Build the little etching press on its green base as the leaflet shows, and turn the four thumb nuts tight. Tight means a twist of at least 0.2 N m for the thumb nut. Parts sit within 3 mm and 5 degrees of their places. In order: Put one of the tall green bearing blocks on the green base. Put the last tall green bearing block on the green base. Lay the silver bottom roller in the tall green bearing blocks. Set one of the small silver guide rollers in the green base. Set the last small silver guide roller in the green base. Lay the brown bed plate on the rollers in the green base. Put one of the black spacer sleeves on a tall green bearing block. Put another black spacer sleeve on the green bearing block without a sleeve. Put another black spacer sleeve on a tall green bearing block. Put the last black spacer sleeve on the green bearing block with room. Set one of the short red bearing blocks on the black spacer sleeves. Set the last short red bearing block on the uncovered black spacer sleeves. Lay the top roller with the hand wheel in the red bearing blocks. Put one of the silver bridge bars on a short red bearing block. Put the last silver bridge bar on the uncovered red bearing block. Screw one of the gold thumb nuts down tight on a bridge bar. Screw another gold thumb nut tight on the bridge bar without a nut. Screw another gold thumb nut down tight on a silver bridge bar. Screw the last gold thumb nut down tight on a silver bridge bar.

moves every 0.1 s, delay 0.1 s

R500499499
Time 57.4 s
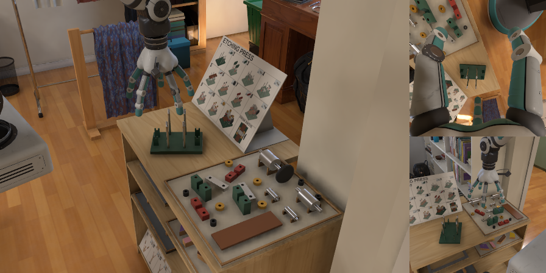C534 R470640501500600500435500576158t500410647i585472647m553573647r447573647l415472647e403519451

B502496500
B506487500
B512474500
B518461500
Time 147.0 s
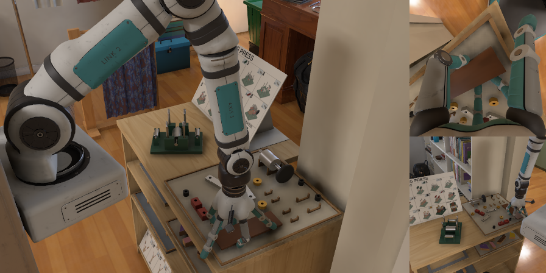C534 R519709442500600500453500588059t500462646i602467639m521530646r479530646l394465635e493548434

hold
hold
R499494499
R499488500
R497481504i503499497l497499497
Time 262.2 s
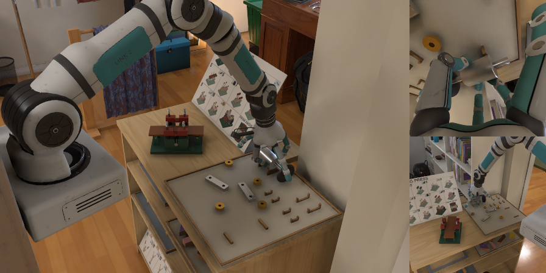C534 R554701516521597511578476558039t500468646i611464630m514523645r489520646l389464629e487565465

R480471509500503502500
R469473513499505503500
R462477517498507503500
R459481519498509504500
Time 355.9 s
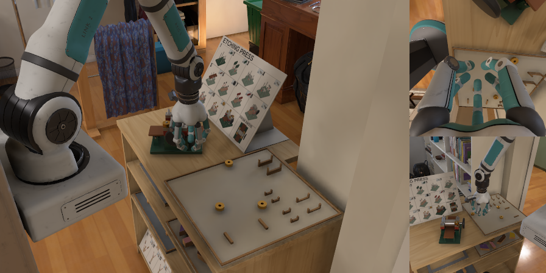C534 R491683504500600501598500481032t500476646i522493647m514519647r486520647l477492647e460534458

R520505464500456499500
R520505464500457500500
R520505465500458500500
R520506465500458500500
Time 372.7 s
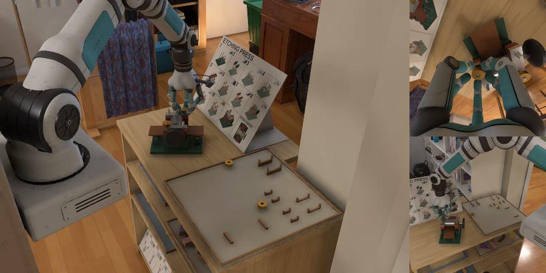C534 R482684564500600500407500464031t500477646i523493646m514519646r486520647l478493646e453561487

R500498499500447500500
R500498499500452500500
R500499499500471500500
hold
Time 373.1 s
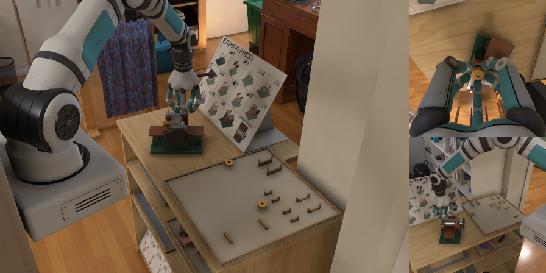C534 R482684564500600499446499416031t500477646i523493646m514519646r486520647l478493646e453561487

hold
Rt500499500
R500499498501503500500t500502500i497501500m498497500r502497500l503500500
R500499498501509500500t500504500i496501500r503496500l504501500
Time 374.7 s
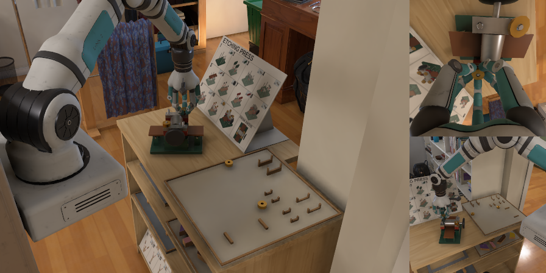C534 R482684564500600500446500584021t500482646i517493646m512514646r489515646l483495646e453561487

R500499499500553500500
R500499499500553500500
R500499500501553500500
R500499500501553500500
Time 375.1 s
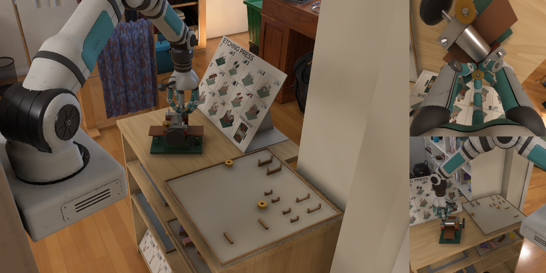C534 R482684564500600500521500598021t500482646i517493646m512514646r489515646l483495646e453561487

R500499499500552500500
R501499499500552500500
R501499499500553500500i489508493m490492494r509491494l512502494
R501499499500553500500
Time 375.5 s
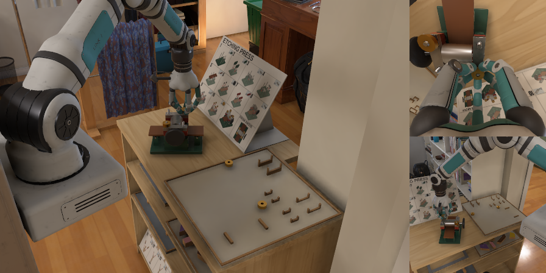C534 R482684564500600500589500546021t500482646i517493646m512514646r489515647l483494646e453561487

R501499499500553500500
R501499499501553500500
R501499499501553499500
R501499499500553500500
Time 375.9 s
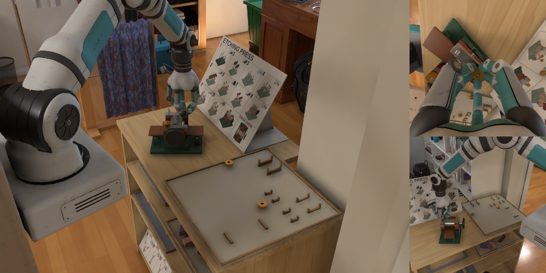C534 R482684564500600500596500471021t500482646i517494646m511515646r489515647l483494646e453561487

R501499499500553500500
R501499499500553500500m491490493r510492494
R501499498500553500500
R501499498500553500500
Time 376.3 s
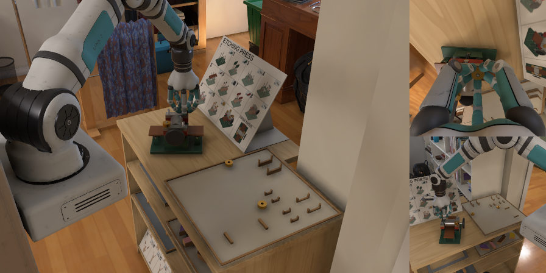C534 R482684564500600500547500412021t500483646i517494646m511515646r489516647l483494646e453561487

R501499498500553499500
R500499498500548499500
R500499498500529500500
R500499498500510500500t500507496m492491494l511503494
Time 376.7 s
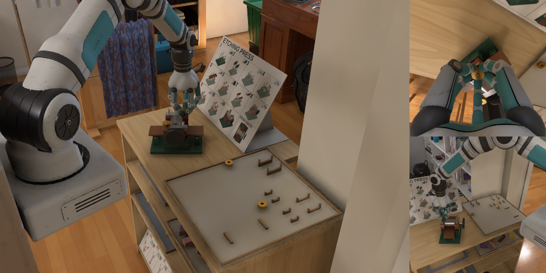C534 R482684564500600500486500401021t500483646i517494646m511515646r489516647l483494646e453561487

hold
hold
R500499498500499500500t500505498i492505496m494493496r507494496l508502496
R500499498500498500500t500501499i498501499m498498499r502498499l502501499
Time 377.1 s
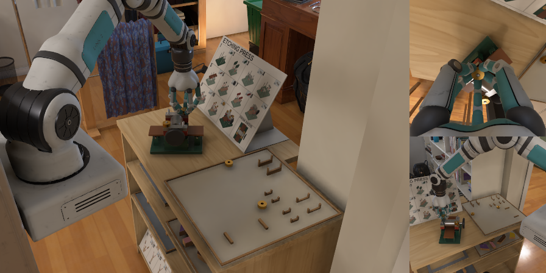C534 R482684564500600499485499401021t500482646i517494646m511515646r489516647l483494646e453561487

R500499498500496500500t500499500i501500500m500501500r500501500l499500500
R500499498500490500500r500501500
R500499498501474500500i501500500m501501500r500501500l499500500
R500499499501458500500t500499500
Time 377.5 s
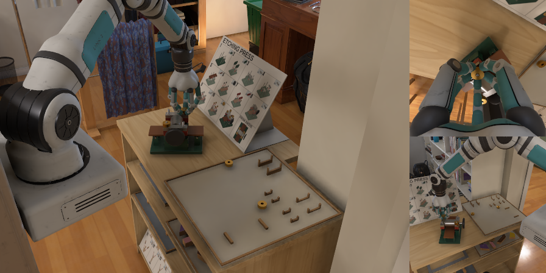C534 R482684564500600499496499400024t500481646i518493647m512516647r487517647l481494647e453561487

R500499499500449500500t500497500i503499500m503503500r498503500l497499500
R500499499500447500500t500497499l497499499
R500498499500447500500l497499499
R500498498500448500500t500499500m500501500l498500500
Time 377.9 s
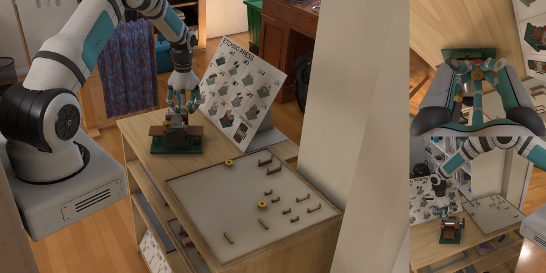C534 R482684564500600500565500424030t500478646i521493646m514518647r486519647l478493646e453561487

R500499498500448500500i501500500
R500499499500447500500t500499501i501500500
R500499499500447500500r500500499
R499498499500447500500i501500500
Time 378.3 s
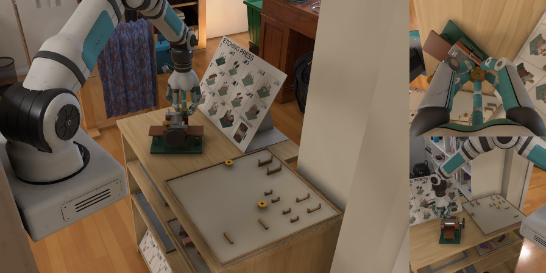C534 R483684564500600500600500491032t500477647i522493647m514519647r485520647l477493647e453561487

R500498499500447500500
R500499499500448500500
R500499498500448501500
R500499498500447501500
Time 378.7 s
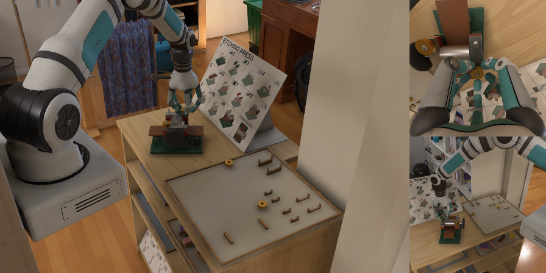C534 R482684564500600500571500571032t500476647i522492647m514519647r486520646l477493647e453561487

R500499499500447500500
R500499499500448500500
R499499499500448500500
R500498498501447500500
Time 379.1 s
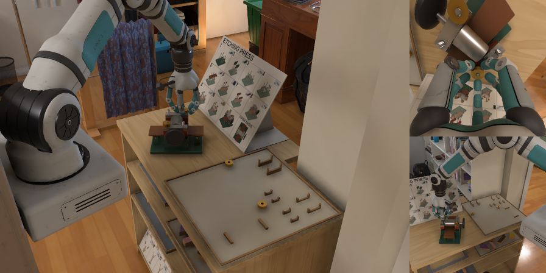C534 R482684564500600500511500599032t500476647i522492647m514519647r486520646l477493647e453561487

R500498498501447500500
R500498499500448500500
R500499499500448500500
R500499499500447500500
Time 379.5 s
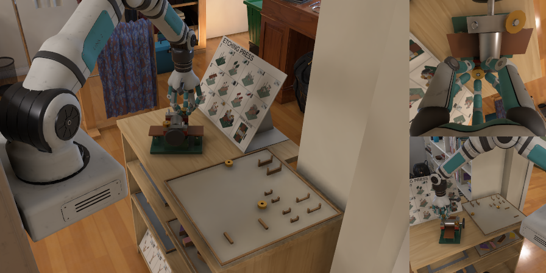C534 R482684564500600500438500579032t500476647i522492647m514519647r486520646l477493647e453561487

R500499498500447500500
R499499499500447500500
R499499499500447500500
R500499499500448500500
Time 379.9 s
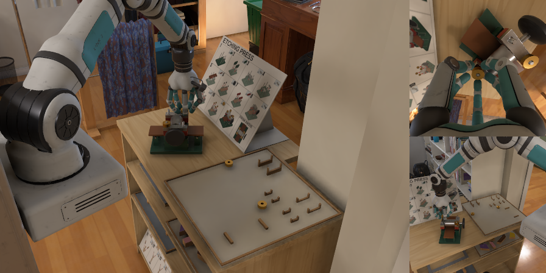C534 R482684564500600499400500502032t500476647i522492647m514519647r486520646l477493647e453561487

R500499498501448500500
R500499498501447500500
R500498498500447500500
R500498499500452500500
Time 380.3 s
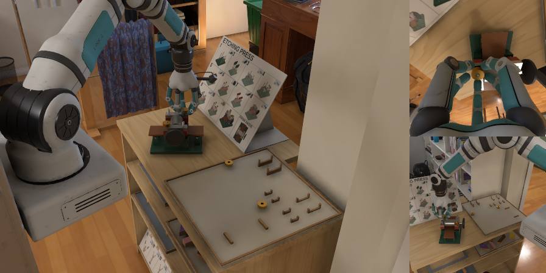C534 R482684564500600500427500432032t500476647i522492647m514519647r486520646l477493647e453561487

R500499499500471500500
hold
hold
Rt500501500
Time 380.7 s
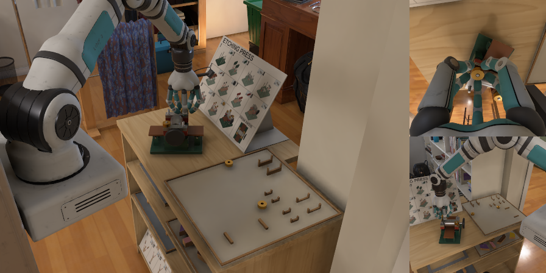C534 R482684564500600499447499415032t500476647i522492647m514519647r486520646l477493647e453561487

R500498499501503500500t500504500i497501500m498497500r502497500l504501500
R500498499501509500500t500505500i495502500m497496500r503496500l505501500
R500499498500526500500t500505500m497496500
R500499498500543500500t500505500i495502500m497496500r503496500l505502500
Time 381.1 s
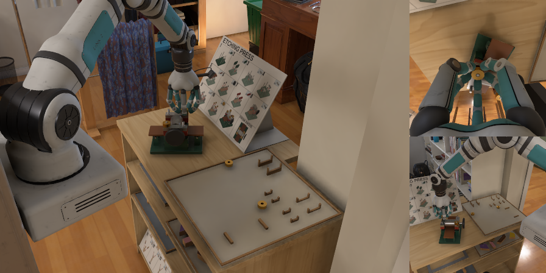C534 R482684564500600500433500426025t500480647i519494647m512516647r488517647l480494647e453561487

R500499499500551500500t500501500i495502500m500500499r500499500l505502500
R500499499500552500500t500502498i497501498m498497498r502497498l503501498
R499499499500553500500t500505497i493503496m494493496r505493496l507501496
R499499499500553500500t500508495i489505492m491489493r507490493l511501493
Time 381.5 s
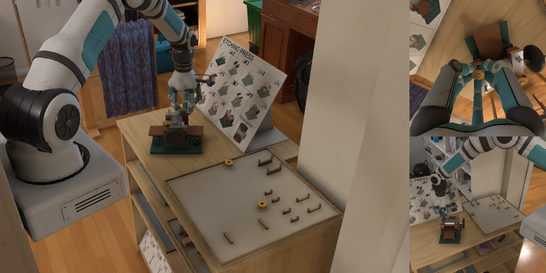C534 R482684564500600500400500493023t500482646i518493647m512515647r488517647l482495647e453561487

R500499499500553500500t500509496i487506492m491489493r508490493l513502493
R500499499500553500500i488506493m491490493r507491494l512502494
R500498499500553500500
R500498499500553500500t500508496m491491494
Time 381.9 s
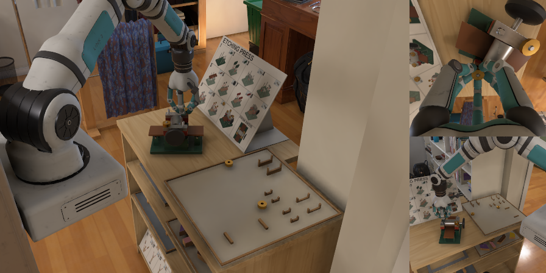C534 R482684564500600500424500565021t500483646i517493646m511515646r489515646l482495646e453561487

R500498499500553500500l512501494
R500498499501553500500
R500498500501553500500
R500498500500553500500
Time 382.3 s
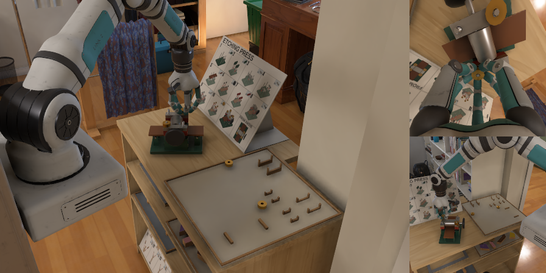C534 R482684564500600500492500600021t500483646i517493646m511515646r488515646l482495646e453561487

R500498500500553500500
R501498499500552500500i488507493r508492495l512501494
R501498499500552500500
R501498499500553500500
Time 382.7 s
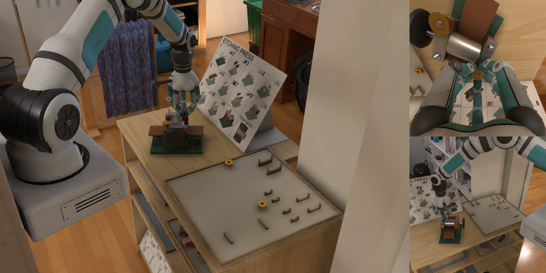C534 R482684564500600500564501577021t500483646i517494646m511515646r488515646l482494646e453561487

R501498499500553499500
R501498499500553499500
R501498499501553500500
R501498499501553500500
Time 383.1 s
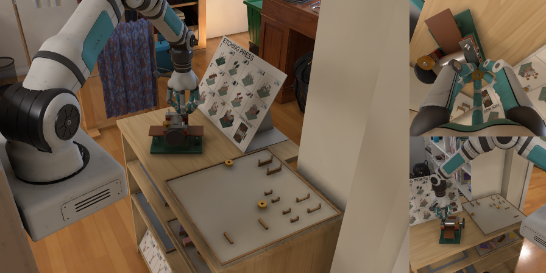C534 R482684564500600500600500509021t500483646i517494646m511515646r488515646l482494646e453561487

R501498499500553500500r509493494l512501494
R501498499500553500500
R501498498500553500500
R501498498500553499500
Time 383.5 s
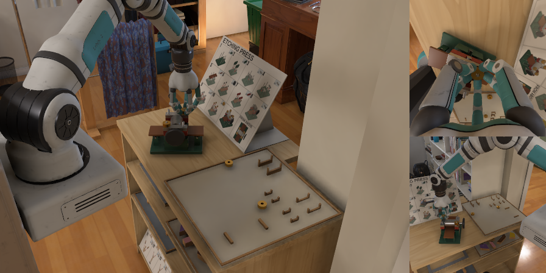C534 R482684564500600500577500436021t500483646i517494646m511515646r488515646l482494646e453561487

R501498498500553499500
R500498498500553500500
R501499498500553500500
R500499498500548500500
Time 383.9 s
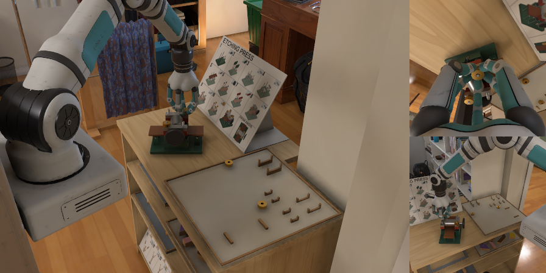C534 R482684564500600500519500402021t500483646i517494646m511515646r488516646l482494646e453561487

R500498498500529500500
R500498498500510500500
Ri489508493m492490493l512500494
hold
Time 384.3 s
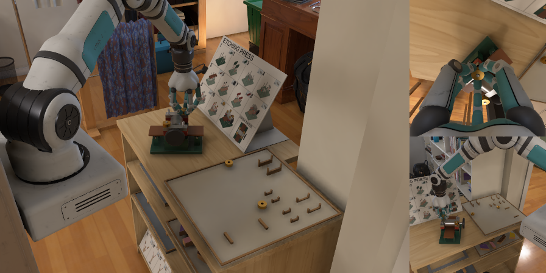C534 R482685564500600500484500401021t500483646i517494646m511515646r488516646l482494646e453561487

Rt500505497i492505495m494493495r507495496l509500496
R500498498500499500500t500502499i497501499m498498499r502499499l503500499
R500498498500498500500t500499500i500499500m500501500r500501500l499500500
R500498498500495500500m500501500r500501500
R500499499500489500500t500499500i501500500m501501500r500501500l499500500
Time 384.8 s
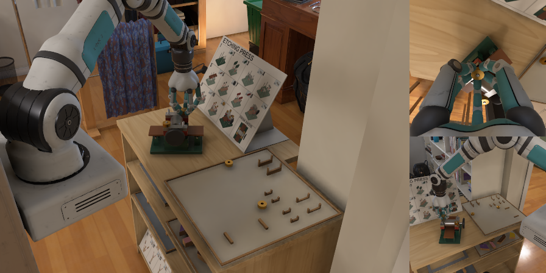C534 R482684564500600500488500401024t500481647i518493647m511516647r487517647l480494647e453561487

R500499499500473500500
R500499499500456500500t500497500i503499500m502502500r498503500l497499500
R500499498501449500500t500496499r498503499l497499499
R499499498501448500500
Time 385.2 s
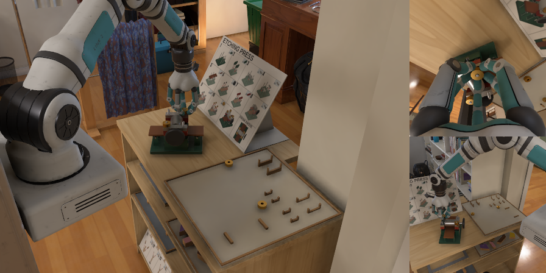C534 R483684564500600499533499406027t500479647i520493647m512517647r486518646l479493647e453561487

R500498499500447500500t500498500i502500500m501502500r500501500
R500498499500447500500r501499501
R500499499500447500500m501501500r501499501l500500501
R500499499500448500500i501500500
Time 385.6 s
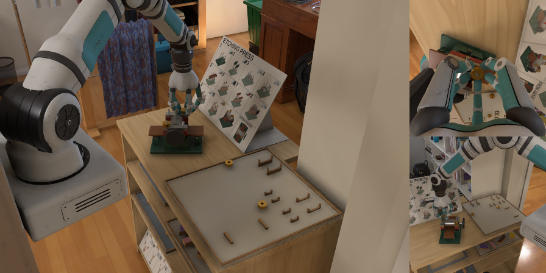C534 R482684564500600500594500465032t500476646i522493647m514519647r486519647l477493646e453561487

R500499499500448500500
R500499498500447500500
R500499498500447500500
R500498499500447500500
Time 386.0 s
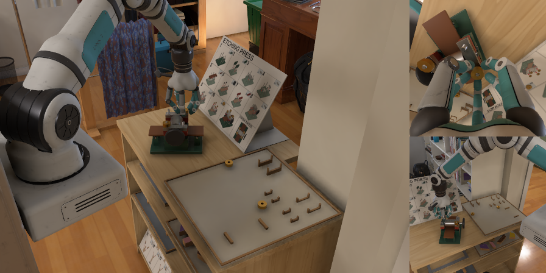C534 R482684564500600500595500531032t500476647i522493647m514519647r486519647l477493647e453561487

R500498499500448500500
R499499499500448500500
R499499498500447500500
R500499498500447500500
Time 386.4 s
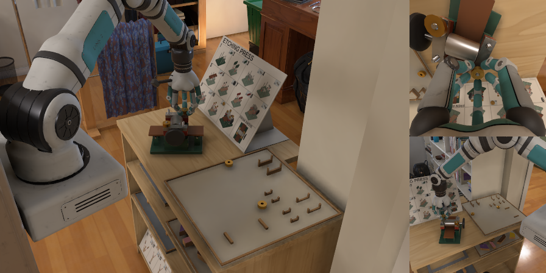C534 R482684564500600500537500593032t500476647i522493647m514519647r486519647l477493647e453561487

R500499499500448500500
R500499499500448500500
R500499499500447500500
R500498499500447500500
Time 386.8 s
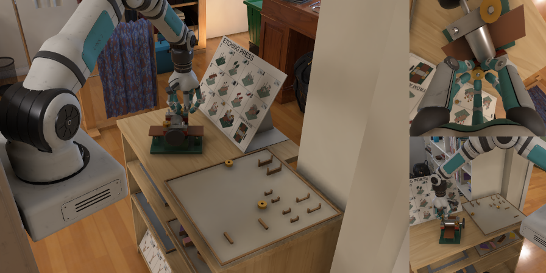C534 R482685564500600500471500596032t500476647i522493647m514519647r486519647l477493647e453561487

R500498499500447500500
R500499498500447500500
R500499498500448500500
R500499498500448500500
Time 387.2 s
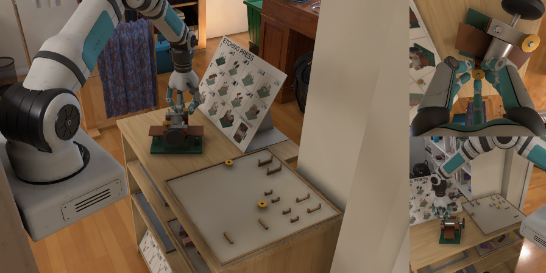C534 R483684564500600500408500539032t500476647i522493647m514519647r486519647l477493647e453561487

R499499499500447500500
R499499499500447500500
R500498499500448500500
R500498498501448500500
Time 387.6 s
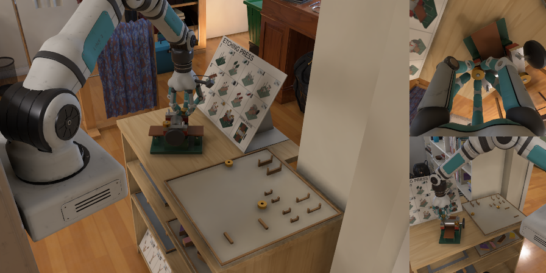C534 R482685564500600499404500472032t500476647i522493647m514519647r486519647l477493647e453561487

R500499498501447500500
R500499499500453500500
R500499499500473500500
hold
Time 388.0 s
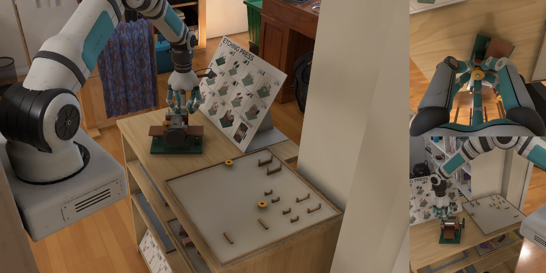C534 R482685564500600500446500416031t500476647i522493647m514519647r486519647l477493647e453561487

hold
R500498499500503500500i499500500m499499500r501499500l501500500
R500498499500509500500t500504500i496501500m497496500r503496500l505502500
R500499499500526500500t500505500i495502500
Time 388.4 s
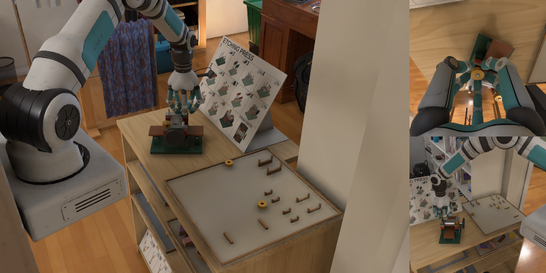C534 R482684564500600500442500418030t500477647i522493647m513518647r487518647l478493647e453561487

R500499498500543500500t500505500i495502500m497496500r503495500l506502500
R500499499500551500500t500505500i495502500m497495500r500499500l506502500
R500499499500553500500t500505500i499501500m498497500r500499499l501500499
R500499499500553500500t500503499i495502497m496496497r504494497l506501497
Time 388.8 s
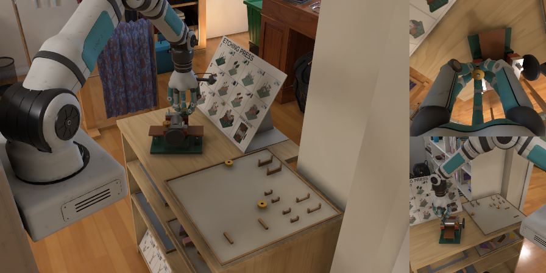C534 R482684564500600500403500474023t500482647i519493648m512515648r488517648l482495648e453561487

R500500498500553500500t500505496i490504494m493492493r507490494l511501494
R500500499500553500500t500508495i486505492m490489491r510488492l515503492
R500499499500553500500r509489493
R500498499500553500500t500507496i487506493m491490493r509490494l513502493
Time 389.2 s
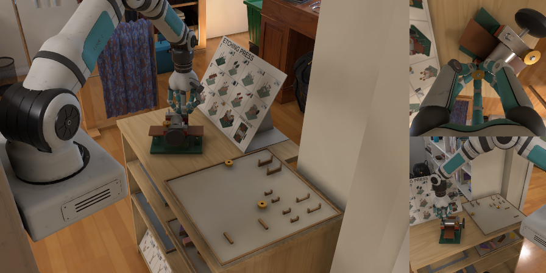C534 R482685564500600500413500550021t500482646i518493647m512515646r489515646l483495647e454561487

R500498499500553500500
R500498499500552500500i488506493
R500498499500552500500
R500498499500553500500
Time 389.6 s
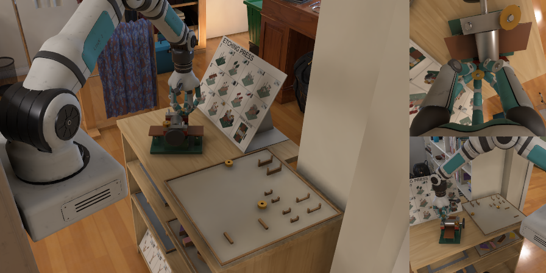C534 R482685564500600500473500596021t500482646i518493647m512514646r489515647l483495647e454561487

R500498499500553500500
R500498499500553499500
R500498499500553499500i488507493m490491493r509492494
R500498499501553500500
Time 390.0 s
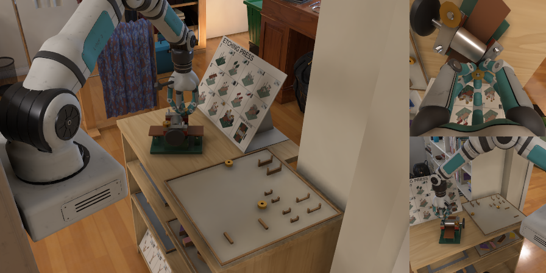C534 R482685564500600500548500587020t500482646i518493647m512514646r489515647l483495647e453561487

R500498499501553500500
R500498499500553500500
R500499499500553500500
R500499499501553500500
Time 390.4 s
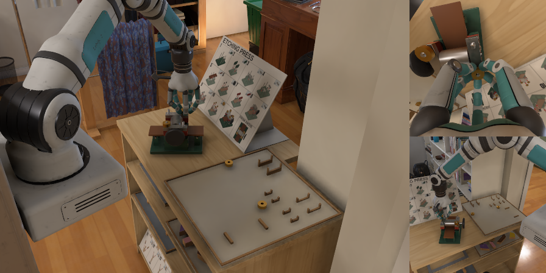C534 R482685564500600500593500537020t500482646i518493647m511514646r489515647l483495647e453561487

R500498499501553500500l513501494
R501498499500553500500
R501498499500553500500
R501498499500553500500
